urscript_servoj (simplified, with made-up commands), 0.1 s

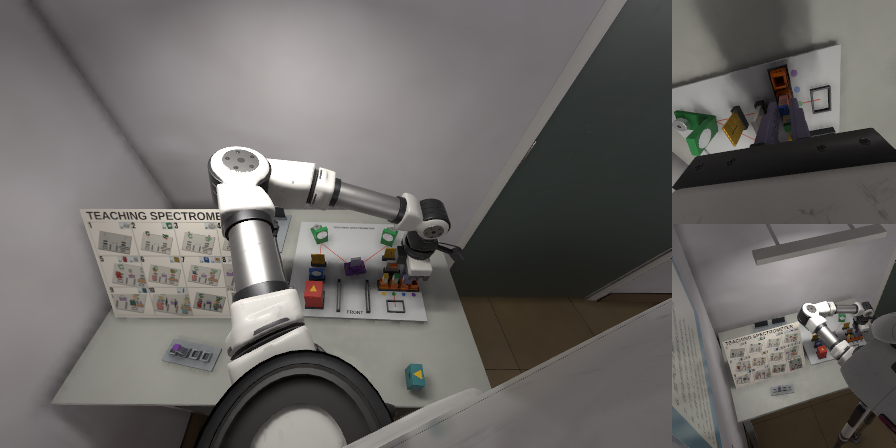R joints -7 101 103 122 87 72 -1, 490 -321 77, -1 -1 -100, -92 39 0, 16. Torso joints 684. Base. Head -20 48. Camera 244 -27 654, 63 -23 -74, -34 -94 0
servoj([-0.1291, 1.7664, 1.8056, 2.1374, 1.5249, 1.2564, -0.0093])
rq_move(218)
set_torso([0.684])
set_base([0.000, 0.000, 0.0000])
set_head([-0.3483, 0.8361])

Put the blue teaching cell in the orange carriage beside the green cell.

rq_move(202)
set_head([-0.3498, 0.8367])
